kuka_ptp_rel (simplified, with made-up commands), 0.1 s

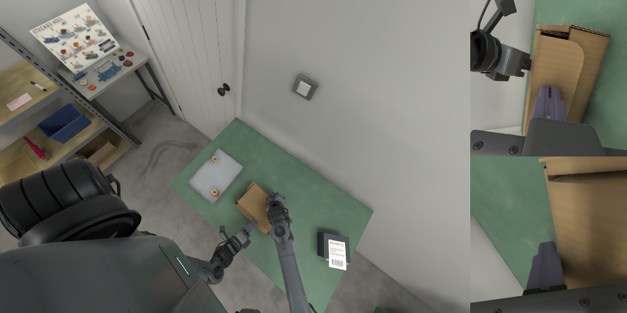R joints 17 11 -62 65 0 -33 -33, 466 23 57, 50 31 -81, -83 -7 -55, 0. L joints -20 -6 -52 59 55 17 -69, 283 -1 84, 93 0 -36, -36 -3 -93, 2. Torso joints 697. Base. Camera 199 43 986, 26 29 -92, 73 -68 0

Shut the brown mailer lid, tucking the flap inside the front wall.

R: PTP_REL {A1 0.04, A2 -0.03, A3 0.32, A4 -0.12, A5 -0.85, A6 -0.01, A7 0.28}
L: PTP_REL {A1 0.20, A2 -0.03, A3 0.10, A4 -0.11, A5 -0.14, A6 -0.10, A7 0.02}
L: GRIP(6.0)
